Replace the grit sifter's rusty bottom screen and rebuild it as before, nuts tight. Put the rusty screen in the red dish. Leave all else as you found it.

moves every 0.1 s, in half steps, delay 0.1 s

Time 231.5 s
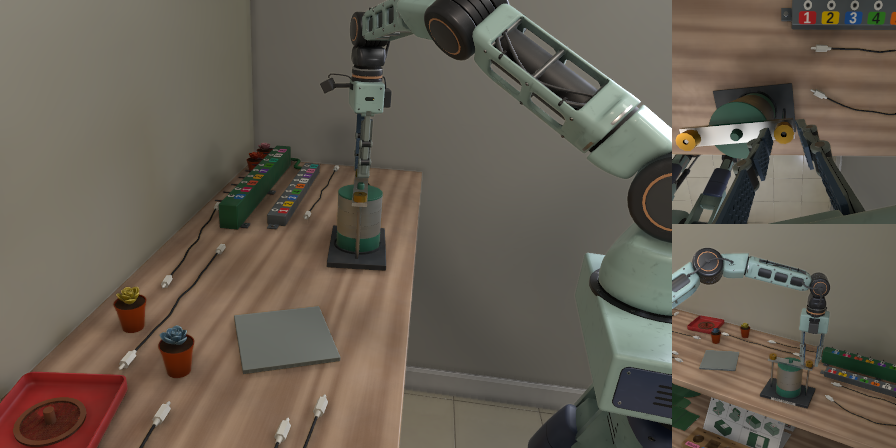C524 R516593543500600500469500595037e546511462

R500498500500388500500
R502500499500388500500
R500500500500388503500
R500500500500390503500
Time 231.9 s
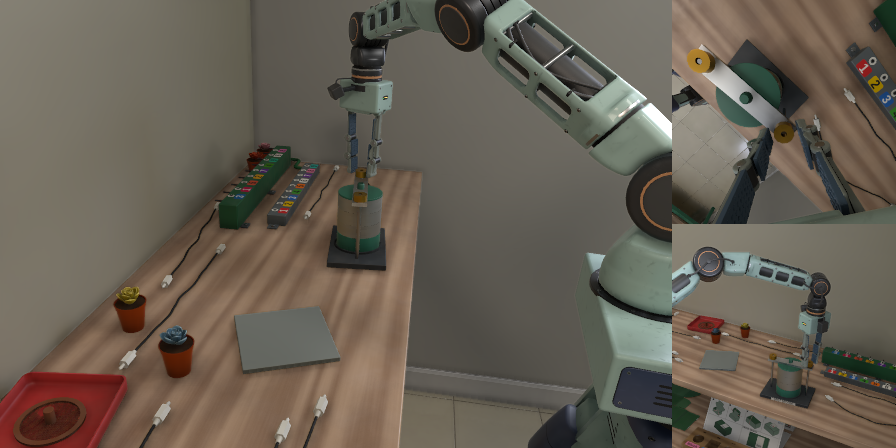C524 R516593543500600500408500540037e551508464

R500500500500390500500
R499500498500390500500
R500500500500390500500e512496508
R500500500500388500500
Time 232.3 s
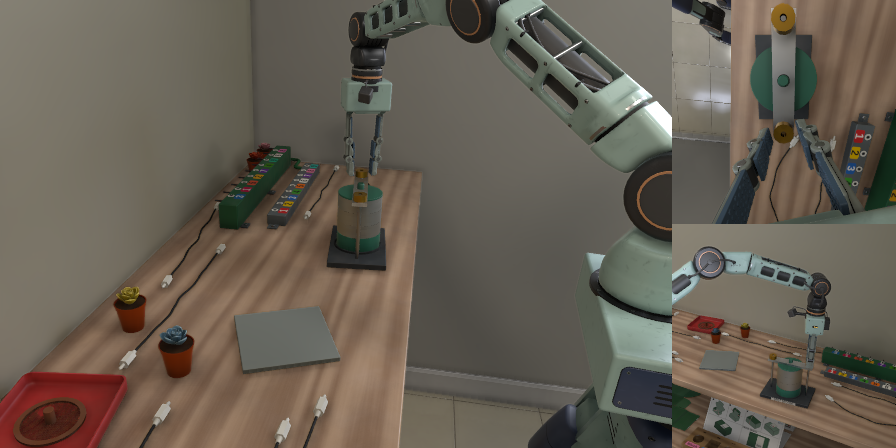C524 R516593543500600500409500459037e554507466

R500500500500390500500
R500498500500388503500
R500498500500388503500
R500500500500390500500
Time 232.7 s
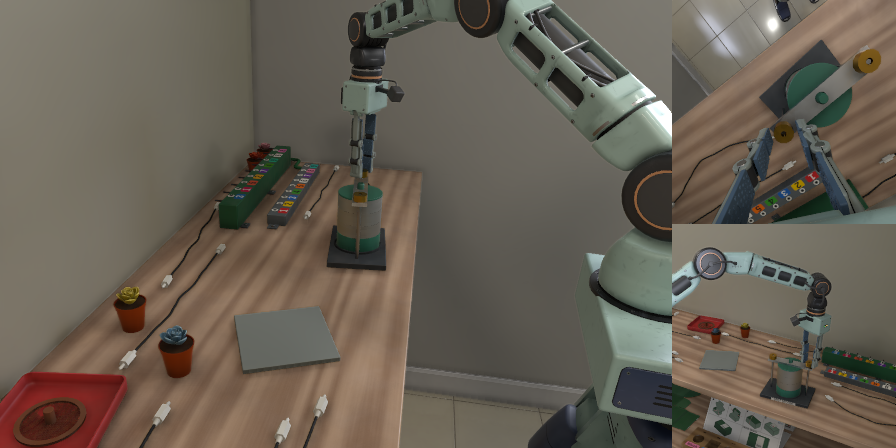C524 R516593543500600500470500405037e558505469

R499502498500390500500
R500500500500390500500
R500500500501390502500
R500500500501388502500
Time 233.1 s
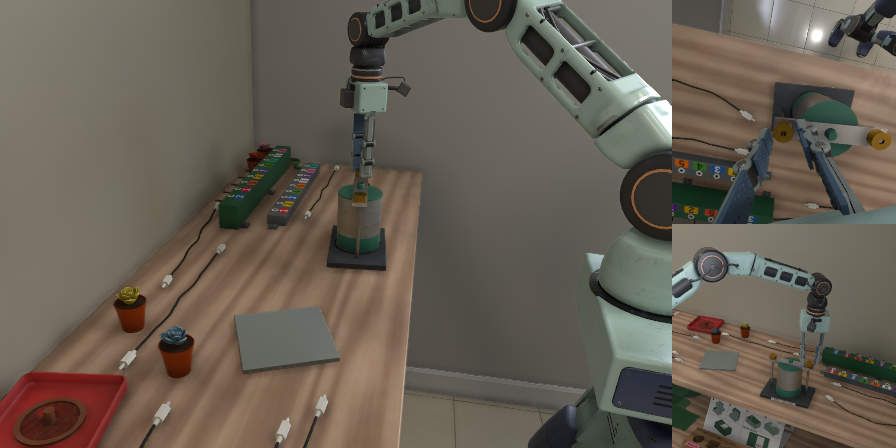C524 R516593543500600500550500413037e562505471

R500500500500388500500e512498508
R500500500500388500500
R500500500498390501500
R502500499498388501500
